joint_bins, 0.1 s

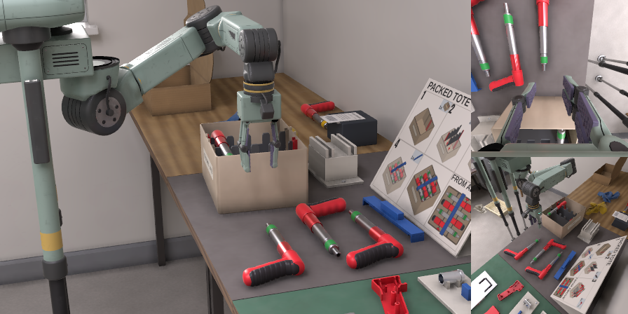R joints -30 111 77 120 65 91 1, 546 -224 165, -1 1 -100, -100 7 1, 48. Torso joints 618. Base. Camera 102 -1728 695, 24 92 -32, 96 -26 -4

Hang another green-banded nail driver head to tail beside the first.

145 124 132 117 135 129 121 109 126 128 128 128
